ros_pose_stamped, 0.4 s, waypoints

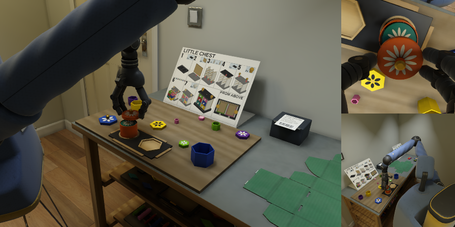R 509 54 110, 0 1 -100, -66 75 1, 66, tips 0 -43 177, 15 45 178, -15 45 178. Base. Camera 300 -876 545, 33 84 -42, 93 -36 2
pose: {position: {x: 0.5086, y: 0.0539, z: 0.1096}, orientation: {x: -0.352, y: 0.936, z: 0.006, w: 0.000}}
gripper: {position: 0.0656}
thumb: {thumb_x: 0.0000, thumb_y: -0.0429, thumb_z: 0.1769}
index: {index_x: 0.0152, index_y: 0.0454, index_z: 0.1781}
middle: {middle_x: -0.0152, middle_y: 0.0449, middle_z: 0.1784}
base: {forward: 0.0000, left: 0.0000, turn_left: 0.000}

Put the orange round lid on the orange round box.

pose: {position: {x: 0.4962, y: 0.0387, z: 0.1050}, orientation: {x: -0.353, y: 0.936, z: 0.006, w: 0.000}}
gripper: {position: 0.0512}
thumb: {thumb_x: 0.0000, thumb_y: -0.0402, thumb_z: 0.1767}
index: {index_x: 0.0152, index_y: 0.0428, index_z: 0.1778}
middle: {middle_x: -0.0152, middle_y: 0.0425, middle_z: 0.1782}
base: {forward: 0.0000, left: 0.0001, turn_left: 0.000}
